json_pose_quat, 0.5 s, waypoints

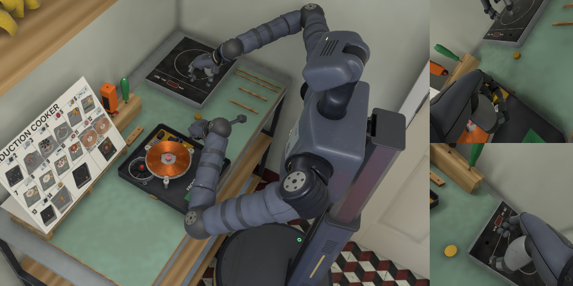R 493 -362 964, 0 0 -100, 98 -18 1, 49, tips 15 14 124, 24 79 125, 6 79 125, -10 41 65, -22 40 59. L 409 -113 918, 0 0 -100, -73 68 0, 3, tips 17 -34 106, 18 -58 108, 6 -45 63, -10 -42 56, -22 -42 50. Base. Camera 209 910 2253, 9 -61 -79, -96 -25 8
{"right": {"position": [0.493, -0.362, 0.964], "rotation": [0.003, 0.767, 0.642, 0.001], "gripper": 0.049, "thumb": [0.015, 0.014, 0.124], "index": [0.024, 0.079, 0.125], "middle": [0.006, 0.079, 0.125], "ring": [-0.010, 0.041, 0.065], "little": [-0.022, 0.040, 0.059]}, "left": {"position": [0.409, -0.113, 0.918], "rotation": [0.001, 0.398, -0.918, 0.000], "gripper": 0.003, "thumb": [0.017, -0.034, 0.106], "index": [0.018, -0.058, 0.108], "middle": [0.006, -0.045, 0.063], "ring": [-0.010, -0.042, 0.056], "little": [-0.022, -0.042, 0.050]}, "base": [0.000, 0.000, 0.000]}

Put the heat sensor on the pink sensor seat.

{"right": {"index": [0.024, 0.078, 0.125], "ring": [-0.010, 0.041, 0.066], "little": [-0.021, 0.039, 0.059]}, "left": {"position": [0.500, -0.036, 0.919], "rotation": [0.003, 0.438, -0.899, -0.003], "gripper": 0.000, "thumb": [0.018, -0.038, 0.104], "index": [0.019, -0.052, 0.106], "middle": [0.006, -0.045, 0.062], "ring": [-0.010, -0.042, 0.057]}}
